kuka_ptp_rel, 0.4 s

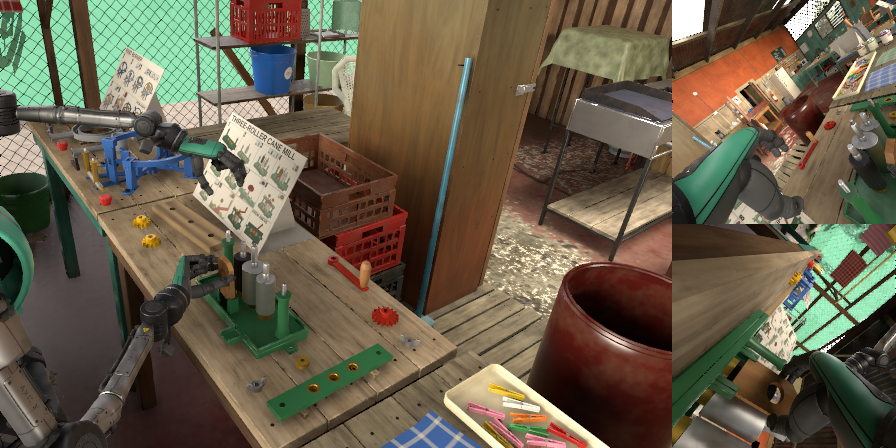R joints 13 24 -48 103 -64 -13 -3, 510 25 121, 100 -1 -1, 1 100 0, 49, tips 15 15 125, 23 79 125, 6 79 125, -10 42 56, -22 42 51. L joints 81 62 -81 99 90 -27 -6, 594 170 255, 32 -27 -91, -70 58 -42, 65, tips 15 -7 125, 24 -87 126, 6 -87 125, -10 -40 66, -22 -39 60. Torso joints 309. Base. Camera 53 -905 840, 56 67 -49, 79 -60 8

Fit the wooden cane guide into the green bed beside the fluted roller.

R: PTP_REL {A1 -4.62, A2 -5.16, A3 5.61, A4 -4.20, A5 -8.64, A6 6.02, A7 3.53}
R: GRIP(34.6)
L: GRIP(65.7)
